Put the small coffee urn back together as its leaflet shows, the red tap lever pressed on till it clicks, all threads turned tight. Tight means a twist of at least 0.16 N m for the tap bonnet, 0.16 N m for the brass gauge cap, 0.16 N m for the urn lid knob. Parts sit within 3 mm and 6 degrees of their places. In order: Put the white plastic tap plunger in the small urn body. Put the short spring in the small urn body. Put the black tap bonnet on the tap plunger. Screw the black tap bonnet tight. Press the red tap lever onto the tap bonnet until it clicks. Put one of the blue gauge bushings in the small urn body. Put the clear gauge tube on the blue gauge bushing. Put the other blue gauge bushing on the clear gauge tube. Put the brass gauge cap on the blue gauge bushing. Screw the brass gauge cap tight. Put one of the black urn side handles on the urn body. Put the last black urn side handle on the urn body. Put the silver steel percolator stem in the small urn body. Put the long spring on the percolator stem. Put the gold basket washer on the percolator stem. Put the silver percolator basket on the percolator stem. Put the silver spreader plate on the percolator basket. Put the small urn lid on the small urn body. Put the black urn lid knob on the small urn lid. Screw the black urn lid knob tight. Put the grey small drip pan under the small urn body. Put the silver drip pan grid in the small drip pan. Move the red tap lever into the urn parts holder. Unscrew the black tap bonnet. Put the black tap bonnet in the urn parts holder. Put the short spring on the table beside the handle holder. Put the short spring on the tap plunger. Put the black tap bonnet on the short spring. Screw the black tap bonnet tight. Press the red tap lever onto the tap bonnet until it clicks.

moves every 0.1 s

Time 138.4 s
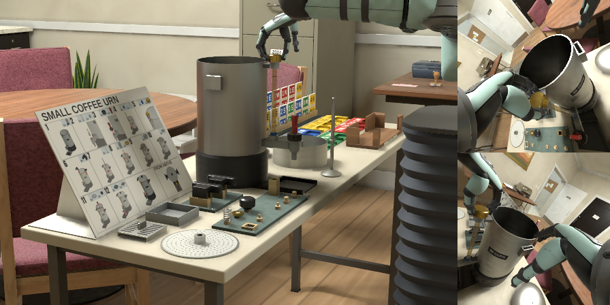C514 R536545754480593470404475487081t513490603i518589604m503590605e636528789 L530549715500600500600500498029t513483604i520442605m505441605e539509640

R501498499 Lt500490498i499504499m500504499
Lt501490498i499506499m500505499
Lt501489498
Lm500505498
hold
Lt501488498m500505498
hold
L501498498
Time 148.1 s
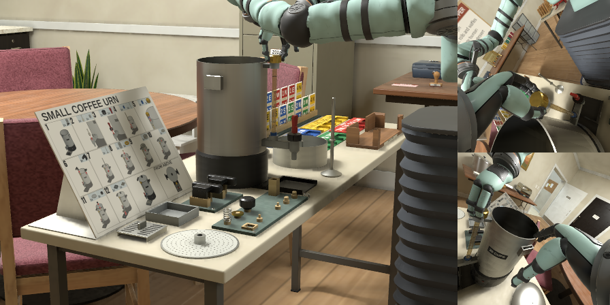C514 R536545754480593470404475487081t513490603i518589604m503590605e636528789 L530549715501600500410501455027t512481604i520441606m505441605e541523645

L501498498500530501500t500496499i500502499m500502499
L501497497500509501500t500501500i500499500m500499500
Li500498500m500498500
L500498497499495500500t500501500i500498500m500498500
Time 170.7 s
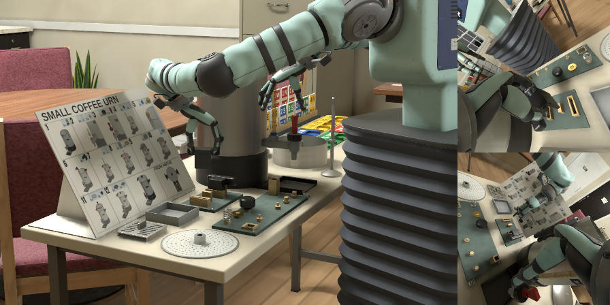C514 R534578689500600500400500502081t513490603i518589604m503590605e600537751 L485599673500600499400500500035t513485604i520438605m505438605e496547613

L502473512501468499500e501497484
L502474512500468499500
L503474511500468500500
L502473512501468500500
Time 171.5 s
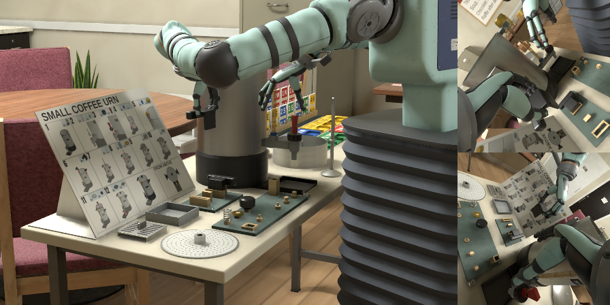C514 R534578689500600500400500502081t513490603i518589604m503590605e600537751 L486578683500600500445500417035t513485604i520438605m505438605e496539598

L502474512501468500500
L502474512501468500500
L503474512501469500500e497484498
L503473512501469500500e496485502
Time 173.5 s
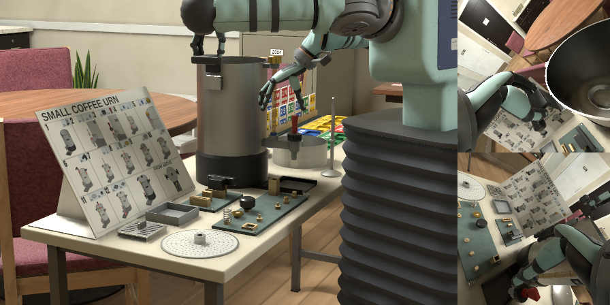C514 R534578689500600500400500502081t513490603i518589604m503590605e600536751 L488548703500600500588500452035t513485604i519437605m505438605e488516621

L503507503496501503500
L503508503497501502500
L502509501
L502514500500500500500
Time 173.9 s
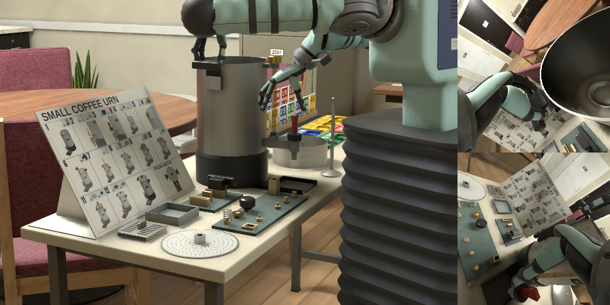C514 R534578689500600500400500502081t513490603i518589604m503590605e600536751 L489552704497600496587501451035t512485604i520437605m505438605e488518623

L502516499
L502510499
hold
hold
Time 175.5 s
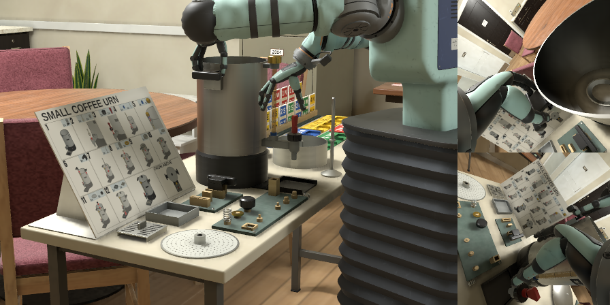C514 R534578689500600500400500502081t513490603i518589604m503590605e600536751 L489557704497600497587501451052t512493605i520429605m506428605e488521623

R517496512499501501500 L502480500
R526495523499503502500 L502476491
R531494533498504503500 L503481476501499499500e501489477
R530494540497505504500 L504496465
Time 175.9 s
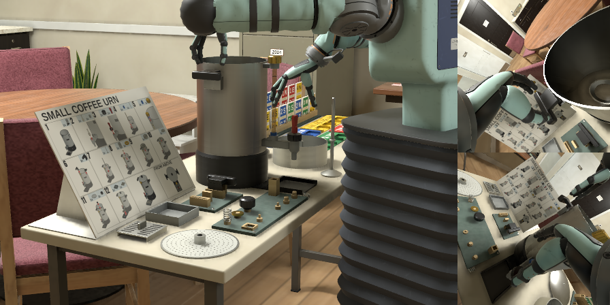C514 R543576699497600498400497506081t513490603i518589604m503590605e611537760 L489549699498600498588501452052t513493605i520429605m506428605e488515618

R524496544497506504500 L504515462501499499500
R516498548497507505500 L504531468501499499500
R508499551497508505500 L505541479501499499500
R500500552496509506500 L505546489
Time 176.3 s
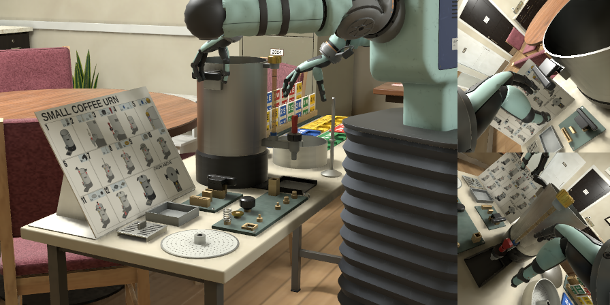C514 R550575720489599494402490517081t513490603i518589604m503590605e633537770 L491562686499600500588501453052t513493605i520429605m506428605e490518603

R494502551496509507500 L505548496
R490502550496509507500 L506548499500499500500
R488502549496509507500 L506548500
R488502548497509507500 L505548500
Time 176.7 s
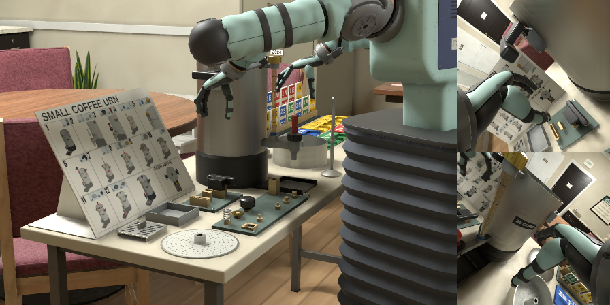C514 R546577742478597489407482531081t513490603i518589604m503590605e645538772 L492584685500600500589500454052t513493605i520428605m506428605e493532602

R489502548497509507500 L505548500
R490501542497508507500 L505547500501500500500
R492501532497507505500 L505547500
R495500519499504503500 L505541500
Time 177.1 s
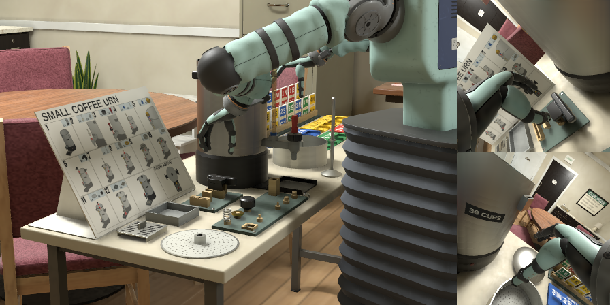C514 R541578761468594487413476543081t513490603i518589604m503590605e648540772 L494606685500600500589500454052t513493605i520428605m506428605e497545603

R498499508500502502500 L504530500
L503518500
L502507500
hold
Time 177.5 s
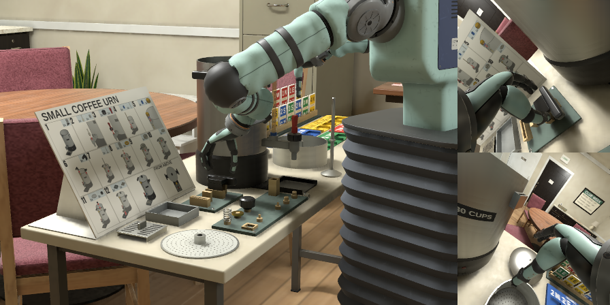C514 R540578763466593488414475544081t513490603i518589604m503590605e648540772 L495616685500600500589500454052t513493605i520428605m506428605e500551604

hold
L500498499
hold
R501499498
hold
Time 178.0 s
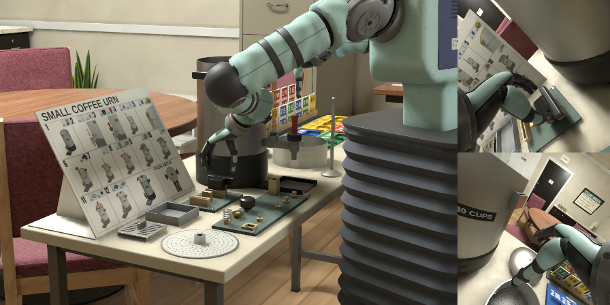C514 R540578763466593488414475544081t513490603i518589604m503590605e648540772 L495616685500600500589500454052t513493605i520428605m506428605e500551604

hold
hold
L498505497500501500500
L495511495
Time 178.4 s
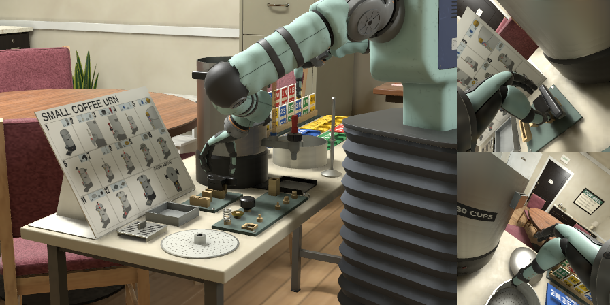C514 R540578763466593488414475544081t513490603i518589604m503590605e648540772 L494618685500600500588500453052t513493605i520428605m506428605e500551603

L497514496500501500500e500501501
L500513498e500503503
L501509499
Lt500495500i500506501m500505500
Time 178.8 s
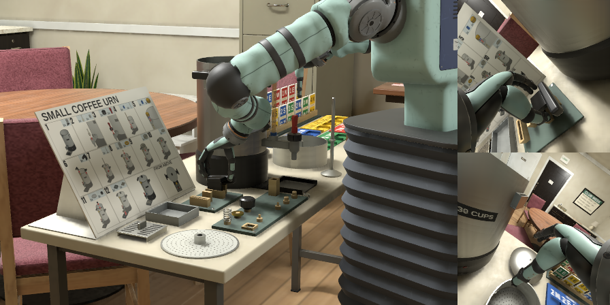C514 R541578762466593488414475544081t513490603i518589604m503590605e648541772 L494620684498600502588502452052t513493605i520428605m506428605e500551603

hold
Lt500495500m500505500
Lt500496500i500505500m500505500
Lt500496500i500505500m500505500
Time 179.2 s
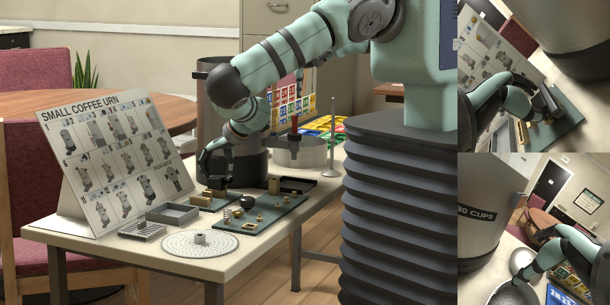C514 R540578763466593488414475544081t513490603i518589604m503590605e648541772 L493620685498600502588503453042t513487605i520430605m506435605e500552603

Lt500496500i500505500m500505500
Lt500496500m500501500
Lt500501500
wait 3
Li500501501
Lt500493499i500504501m500504499
Lt500492499
Li500505500
Lm500504499
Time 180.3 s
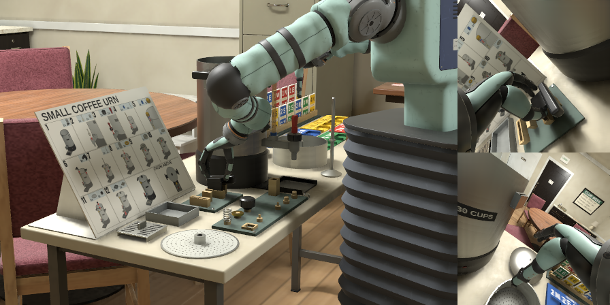C514 R540578763466593488414475544081t513490603i518589604m503590605e648541772 L493620685498600502588503453038t513484604i520429605m506437605e500552603

hold
hold
L502495497m500504499
L502480497
L498464500t500494499i500504500m499505499
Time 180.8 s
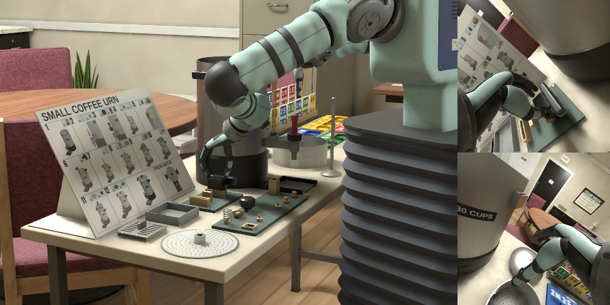C514 R540578763466593488414475545081t513490603i518589604m503590605e648541772 L493617684499600501588501453031t513481604i520434605m506439604e499550603

L495455499t500494499i500504500m500505500
L491451499t500494499i500504500m500504500
L490459499t500500501m500502501e490472498
L495480500t500500502i500504501m500503501
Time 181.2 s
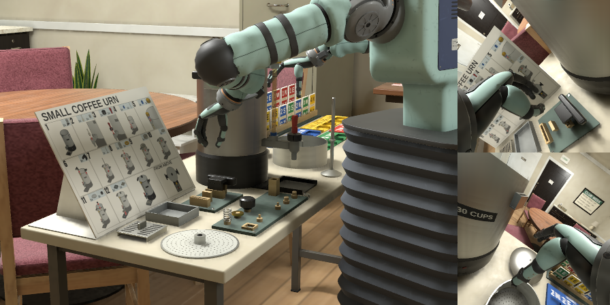C514 R540578763466593488414475544081t513490603i518589604m503590605e648541772 L490598684500600500588501452022t513475603i520438605m505444605e495538600

Lt500500501m500504500
Lt500497500i500504500m500505500
L501498499t500495500i500506500m500505500
Li500506499m500504500
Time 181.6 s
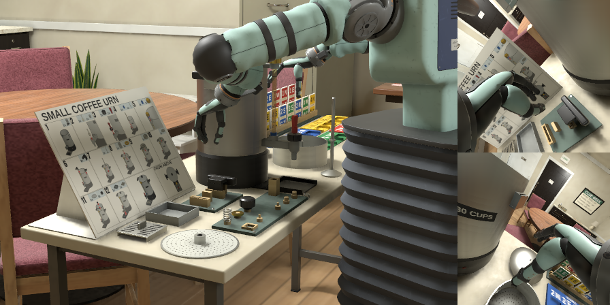C514 R540578763466593488414475544081t513490603i518589604m503590605e648541772 L489597684500600500588500452016t513474604i520443606m505449605e494537601

Lt500496500i500506500m500505500
Lt500496500i500506500m500505500
Lt500496500m500505500
Lt500496500i500506500m500505500
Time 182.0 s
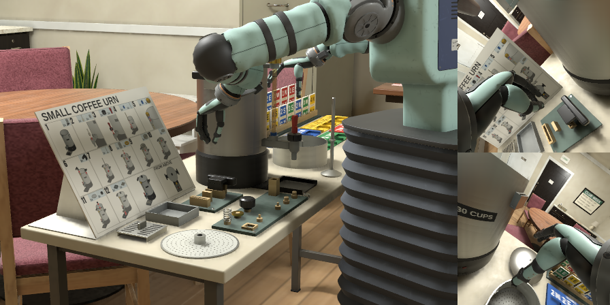C514 R540578763466593488414475544081t513490603i518589604m503590605e648541772 L489597684500600500588500452005t513469605i520450606m505454605e494537601

L501499500t500503500i501500500m500496500
L503507499t499509500i500493500m500488500
L506518499t499515500i500486500m500482500
L508529499t500518500i500483500m500481500
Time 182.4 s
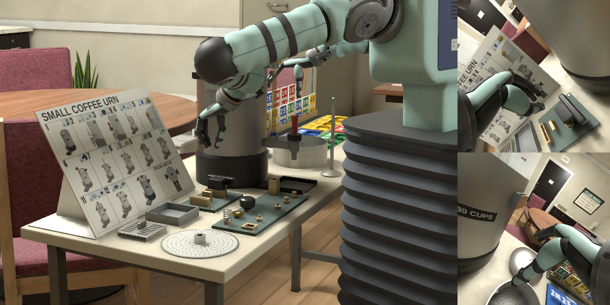C514 R540578763466593488414475544081t513490603i518589604m503590605e648541772 L490601684500600500588500452017t513475605i520445606m506445605e495540601

L508535499t500518500i500483500m500483500
L508530499
L507521499
L504511500
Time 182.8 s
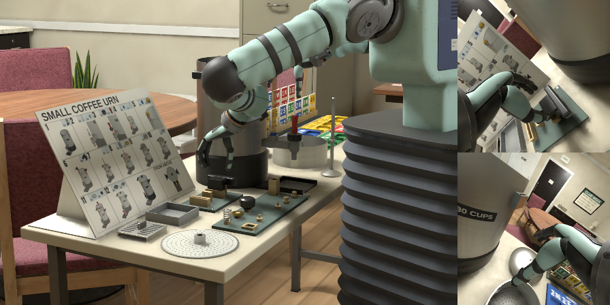C514 R540578763466593488414475544081t513490603i518589604m503590605e648541772 L493614684500600500588500452051t512492605i520429606m506429605e499549602

hold
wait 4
L501499499
hold
hold
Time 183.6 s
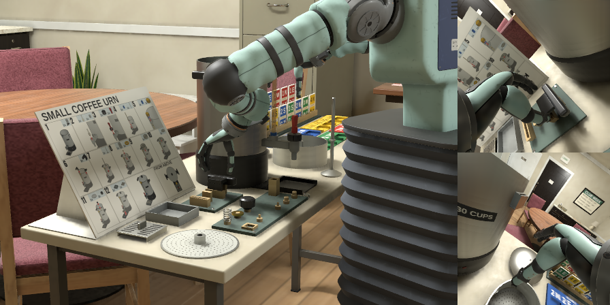C514 R540578763466593488414475544081t513490603i518589604m503590605e648541772 L493616684500600500588500452052t512493605i520428606m506429605e499549602

L500506499500501500500
L500513500
L500514500
L501512500e502505504
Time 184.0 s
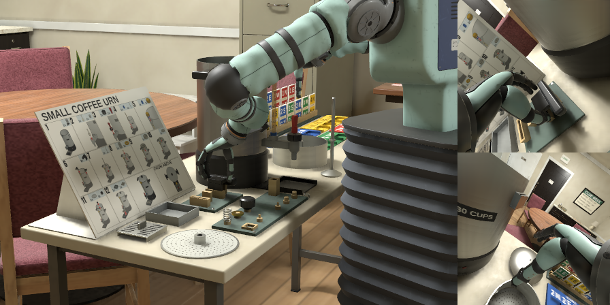C514 R540578763466593488414475544081t513490603i518589604m503590605e648541772 L493621684500600500588500452052t512493605i520428606m506429605e500552602

L501506499
L501501499
hold
Lt500498500i500502500m500503500
Lt500495500i500504500m500505500
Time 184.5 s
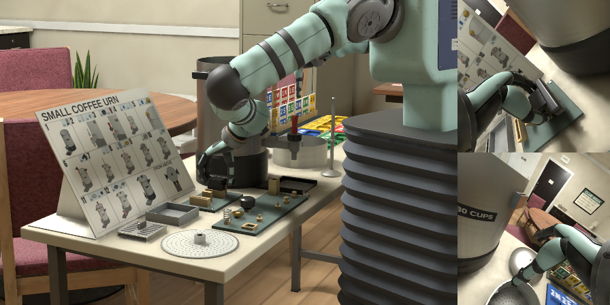C514 R540578763466593488414475544081t513490603i518589604m503590605e648541772 L493623683500600500588500452052t512493605i520429606m506429605e500552603

Lm500505500
Lt500496500i500504500m500505500
Lt500496500i500505500m500505500
Lt500496500i500505500m500505500
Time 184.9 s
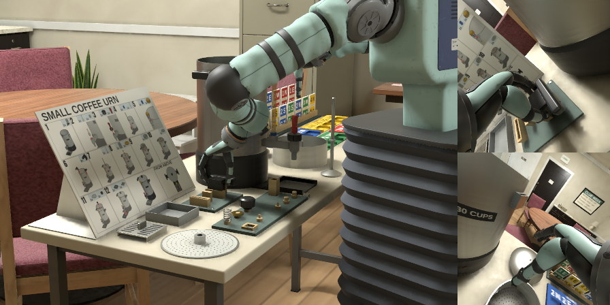C514 R540578763466593488414475544081t513490603i518589604m503590605e648541772 L493623683500600500588500452041t513488605i520434606m506435605e500552603

Lt500496500i500505500m500505500
Lt500501500i500506500m499500500
Li500503500m500499500
Lt500493499i500503499m500504499
Lt501485497i500506498m500508498
Lt501480496i499509498m500510497
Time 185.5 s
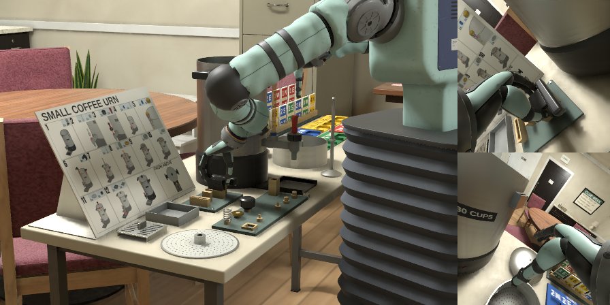C514 R540578763466593488414475544081t513490603i518589604m503590605e648541772 L493623683500600500588500452036t513486604i520438605m505438605e500552603

L501498500t501482496
Li499510498m500510497
hold
hold
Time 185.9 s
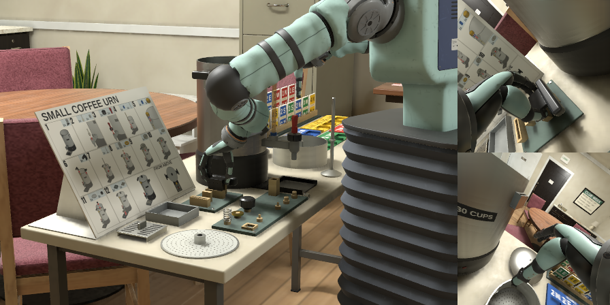C514 R540578763466593488414475544081t513490603i518589604m503590605e648541772 L493623684500600500588500452035t512486604i520438605m506438605e500552603

L501484500
L500469500
L498459499
L493453499e488472497
